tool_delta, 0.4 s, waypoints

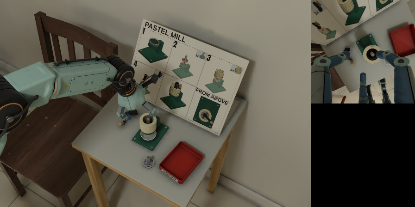R -51 978 746, 22 96 20, 1 20 -98, 72, tips 0 -44 147, 38 22 147, -38 22 147. Base. Camera 1128, 0 79 62, 100 0 0

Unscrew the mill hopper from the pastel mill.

R520513506477486551501t500500500i500500500m500500500
